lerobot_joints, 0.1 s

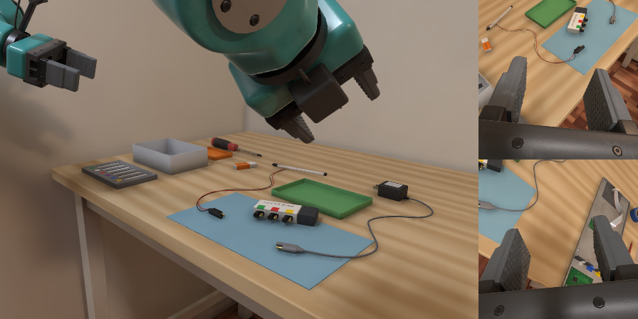R joints -8 16 132 12 -26 104, 569 -233 238, 84 20 -50, 51 -60 62, 62. L joints 19 10 131 99 41 11, 476 241 251, 74 -59 -34, -67 -69 -27, 56. Camera 275 -462 279, 60 75 -26, 78 -62 1
{"right_j1.pos": -7.8, "right_j2.pos": 16.0, "right_j3.pos": 132.4, "right_j4.pos": 12.3, "right_j5.pos": -26.4, "right_j6.pos": 104.0, "right_grip.pos": 66, "left_j1.pos": 18.9, "left_j2.pos": 9.9, "left_j3.pos": 131.2, "left_j4.pos": 99.4, "left_j5.pos": 41.3, "left_j6.pos": 11.4, "left_grip.pos": 60}

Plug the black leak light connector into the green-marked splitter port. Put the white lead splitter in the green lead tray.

{"right_j1.pos": -7.9, "right_j2.pos": 19.1, "right_j3.pos": 126.9, "right_j4.pos": 13.0, "right_j5.pos": -15.4, "right_j6.pos": 99.8, "right_grip.pos": 66, "left_j1.pos": 16.4, "left_j2.pos": 14.4, "left_j3.pos": 128.0, "left_j4.pos": 94.9, "left_j5.pos": 41.8, "left_j6.pos": 15.9, "left_grip.pos": 45}
